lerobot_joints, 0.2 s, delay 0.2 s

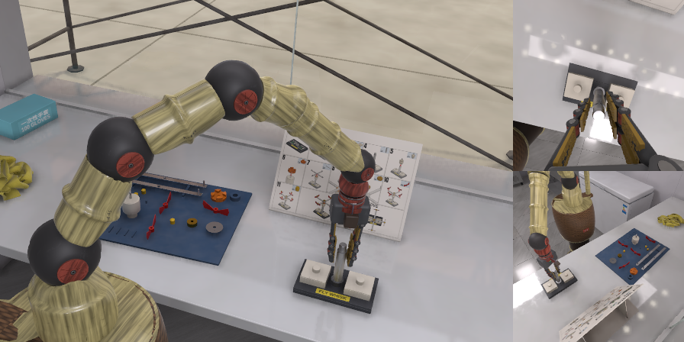R joints 40 33 28 73 1 47 119, 545 -428 121, 0 1 -100, 35 -94 -1, 34. Torso joints 261. Base. Camera -560 -587 1094, 78 29 -55, 37 -93 4
{"j1.pos": 40.0, "j2.pos": 32.7, "j3.pos": 27.7, "j4.pos": 72.7, "j5.pos": 0.6, "j6.pos": 47.0, "j7.pos": 119.4, "grip.pos": 26, "t1.pos": 260.8, "forward.pos": 0.0, "left.pos": 0.0, "turn_left.pos": 0.0}

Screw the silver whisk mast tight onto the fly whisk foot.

{"j1.pos": 39.8, "j2.pos": 32.7, "j3.pos": 27.7, "j4.pos": 72.7, "j5.pos": -0.1, "j6.pos": 47.2, "j7.pos": 66.3, "grip.pos": 26, "t1.pos": 260.8, "forward.pos": 0.0, "left.pos": -0.1, "turn_left.pos": 0.0}
